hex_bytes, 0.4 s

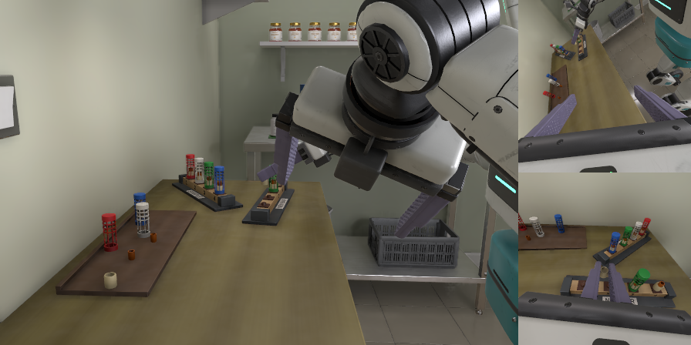R 15 251 1085, -81 53 25, 29 0 96, 17. L 92 137 481, -1 62 78, 90 35 -26, 128. Base. Camera 1196, 0 22 98, 100 0 0

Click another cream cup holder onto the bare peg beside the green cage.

6F78BB843800800800FFF800800800800800800000800800800
